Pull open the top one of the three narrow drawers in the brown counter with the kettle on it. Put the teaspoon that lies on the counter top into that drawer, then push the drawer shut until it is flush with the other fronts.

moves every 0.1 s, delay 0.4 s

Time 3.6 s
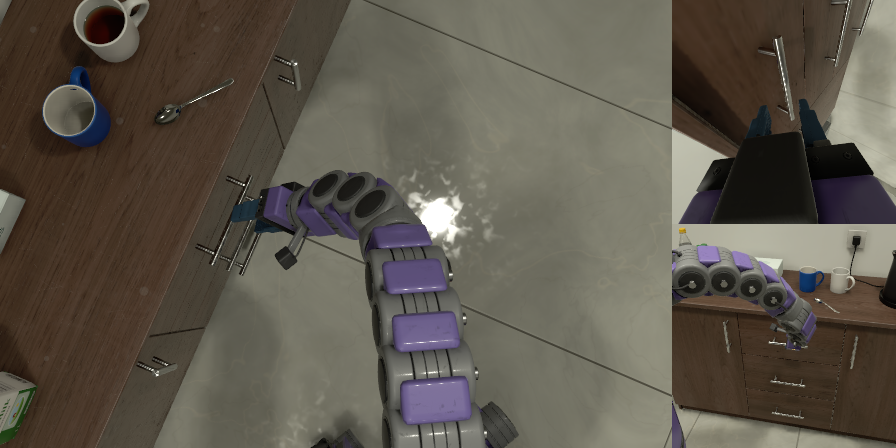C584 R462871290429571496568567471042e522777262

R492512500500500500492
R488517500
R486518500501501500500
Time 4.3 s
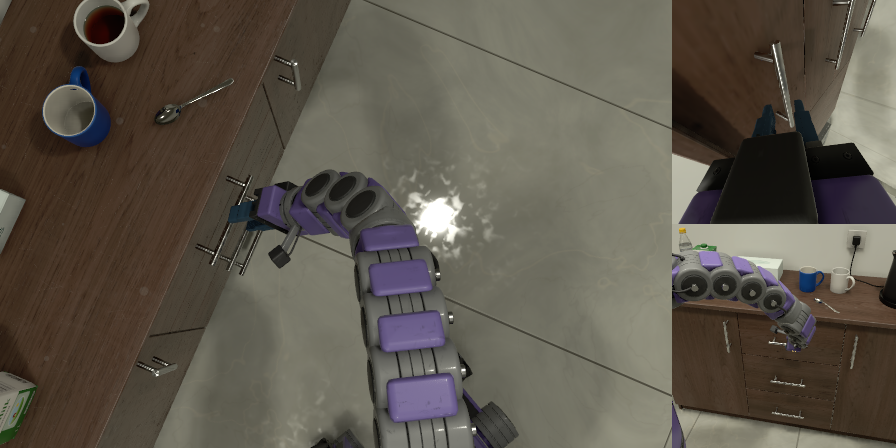C584 R459877290429571496569567471030e518783262

R496502499500500501500
hold
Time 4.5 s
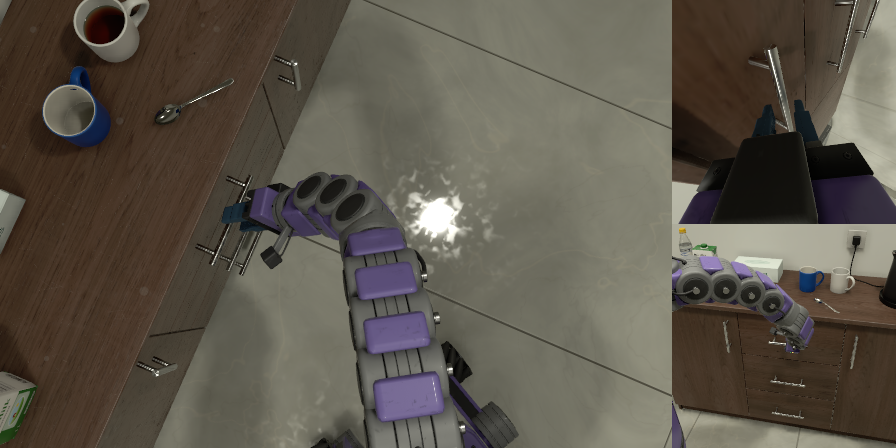C584 R455881291430571497569567471030e514788261

hold
R500497500500500500470
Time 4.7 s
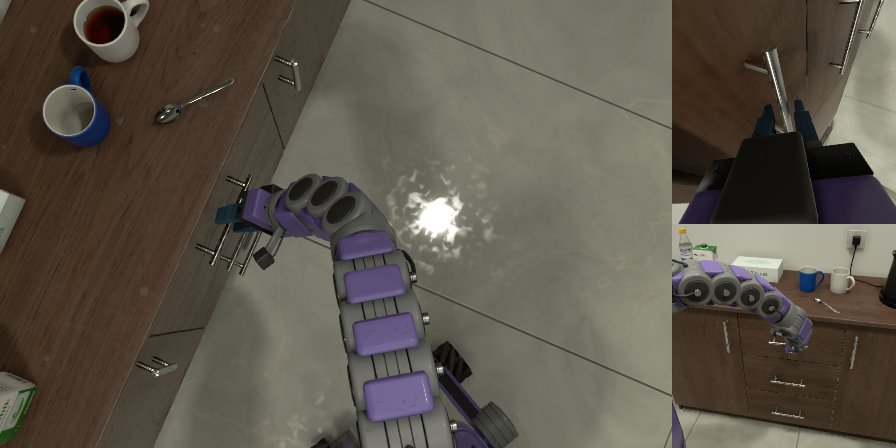C584 R453884290430571497569567471030e512791260

R500498500
hold
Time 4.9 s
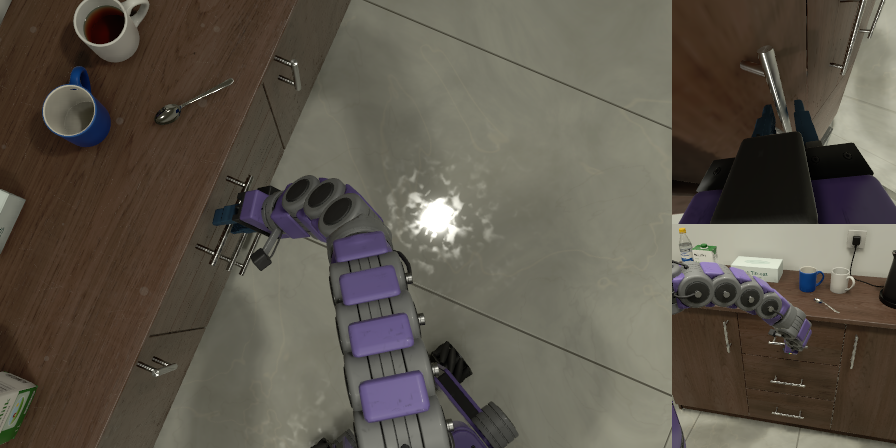C584 R452885290429571496568567471030e511792260

hold
hold
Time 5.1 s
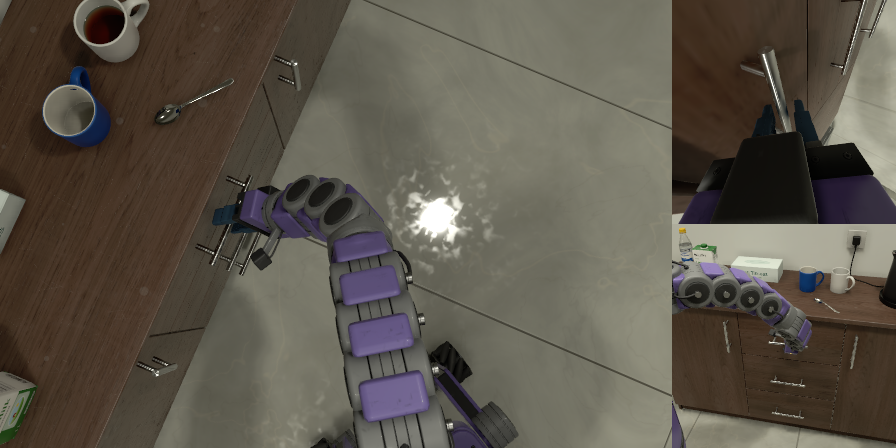C584 R452885290429570496568567471030e511792260

hold
hold
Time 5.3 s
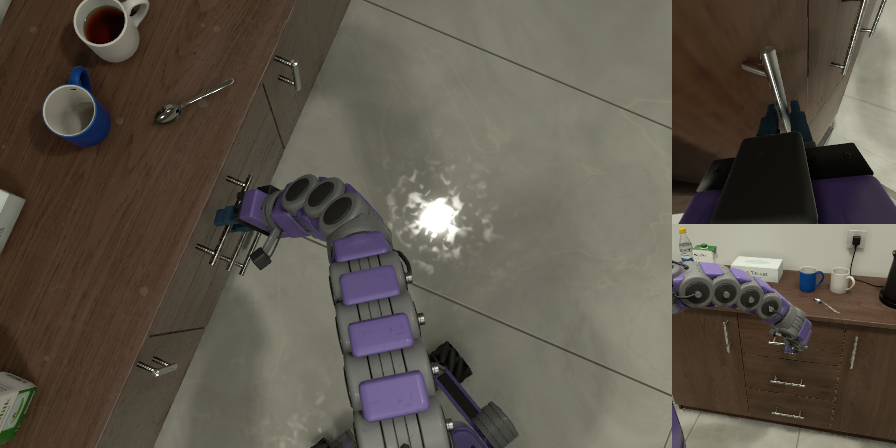C584 R451885290429571496568567471016e511792260

hold
R501498499
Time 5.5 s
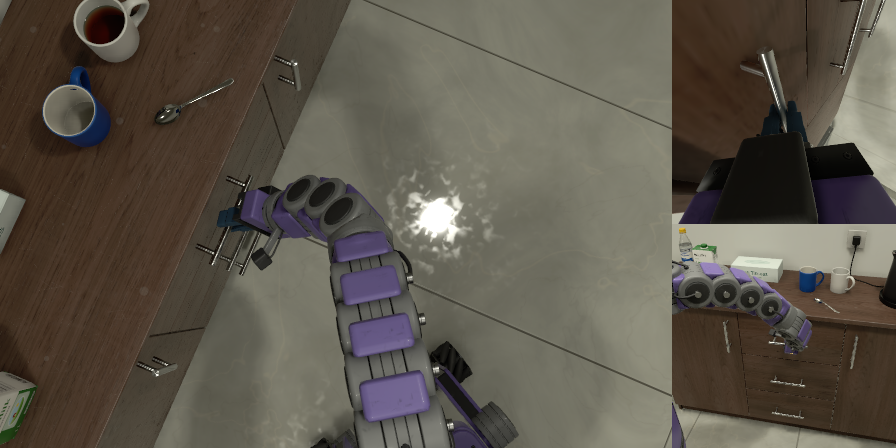C584 R452885290429571496568567470012e511792260

R508498496
R518498492
R529499487
R537499484
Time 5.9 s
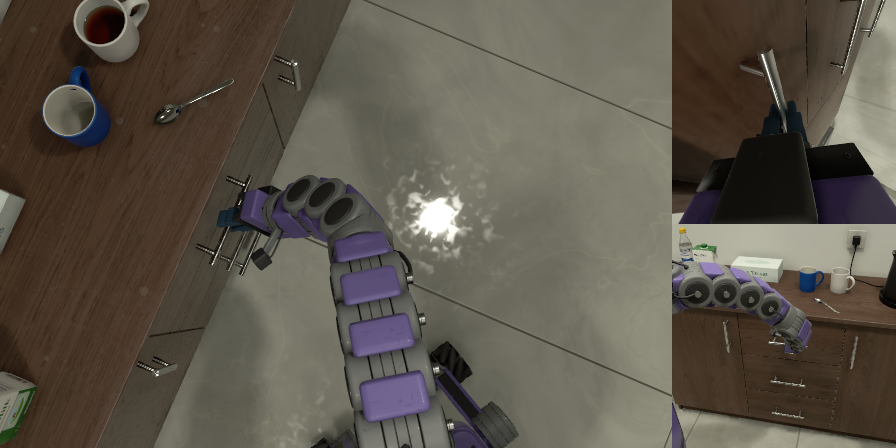C584 R452885290429571497568567470012e511792260

R539499484
R538499485500499500500
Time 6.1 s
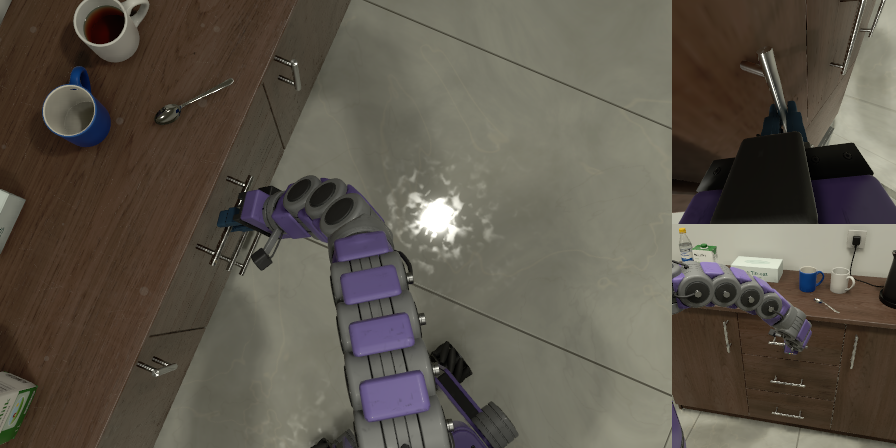C584 R452885290429570497568567470012e512792260

R539500485
R539500485
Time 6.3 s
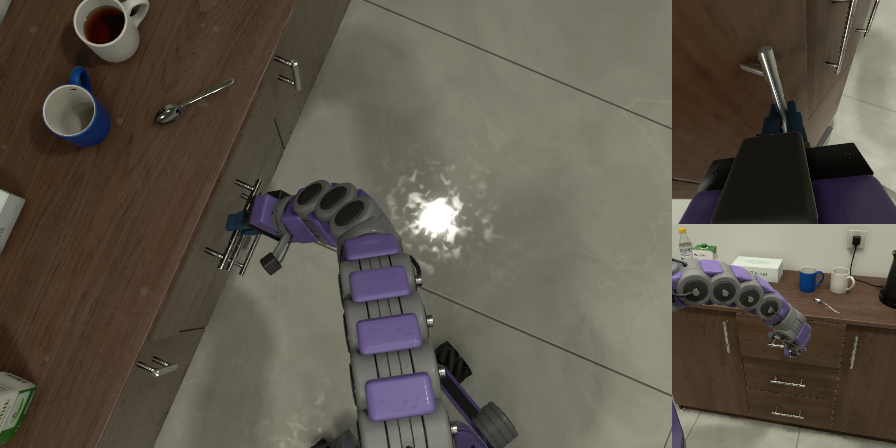C584 R457885288429570497568567470012e516790260

R541500485500500499500
R540500485
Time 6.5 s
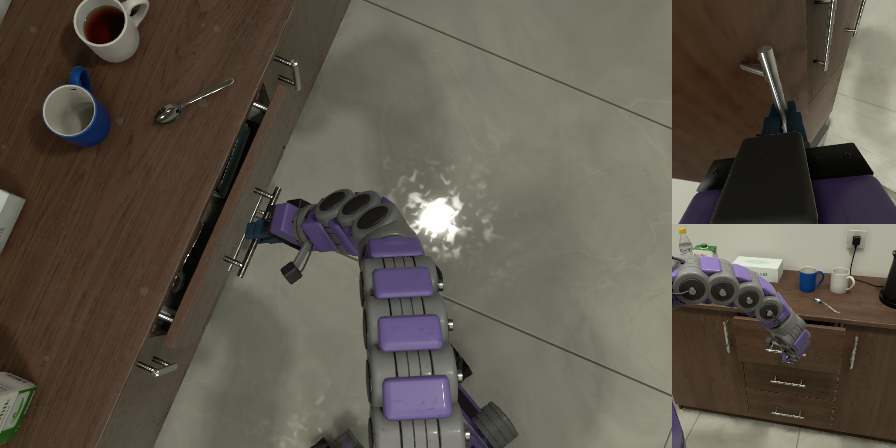C584 R466885284429570497568567470012e522788260

R540500485
R540501485
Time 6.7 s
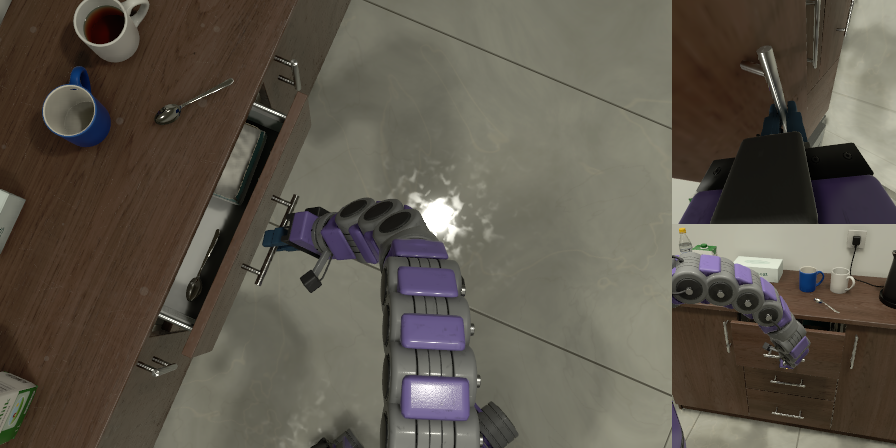C584 R471885281429570497568567470012e529786259

R540501485
R540501485499501499500
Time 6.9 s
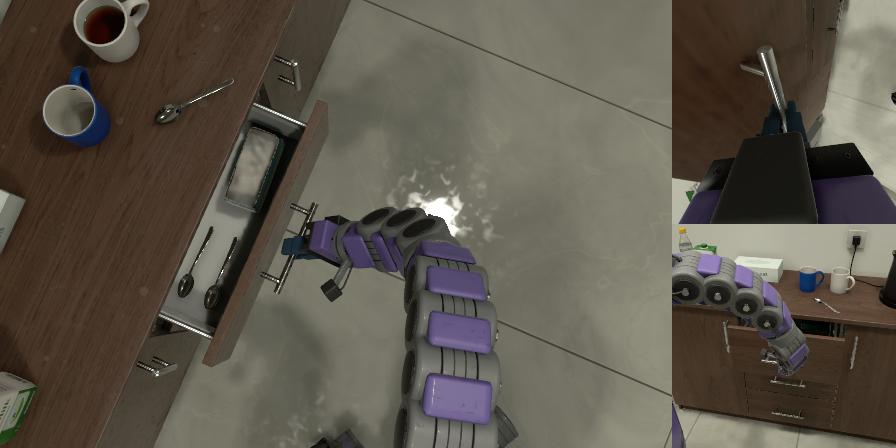C584 R481885277429570497568567470012e537785258

R539501485
R537501486499502499500
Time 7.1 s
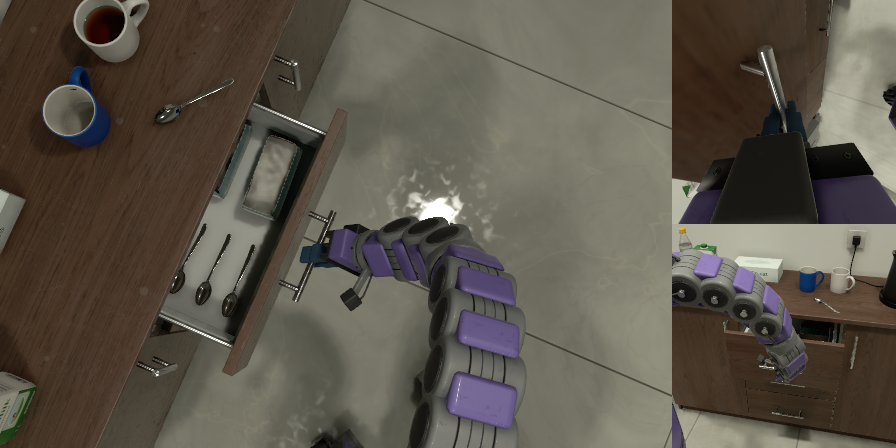C584 R489885274429570498568567470012e546784257

R532501487499502499500
R526500489499502499500
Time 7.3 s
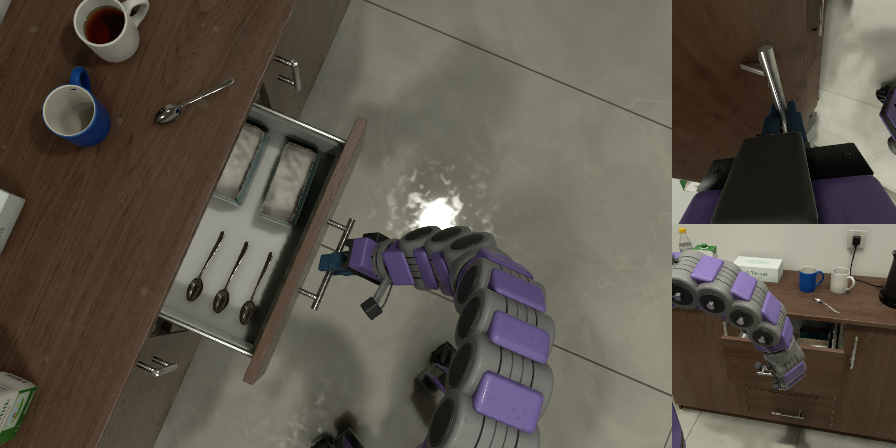C584 R497884270429570498568567470012e554784256

R520500492
R514500494499501500518
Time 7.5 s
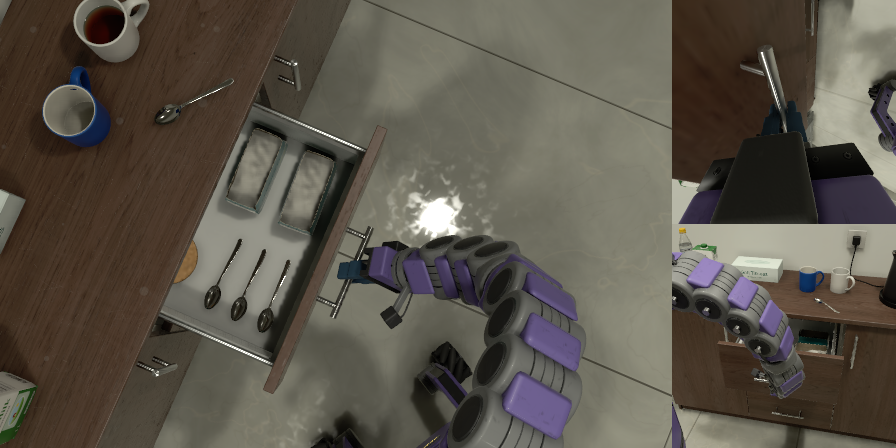C584 R505884267429571498568567470012e563783254

hold
R503500498
